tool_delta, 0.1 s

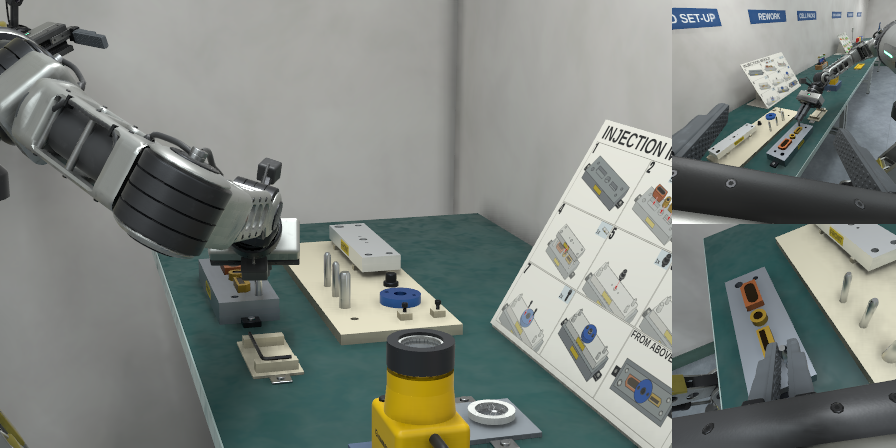R -105 401 1399, -3 58 82, 100 0 3, 9. L -411 152 1713, 75 7 -65, -63 35 -69, 110. Base. Camera 471, 0 24 97, 100 0 0

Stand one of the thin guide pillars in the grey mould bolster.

R495500503500500500492 L500500500 B500500500
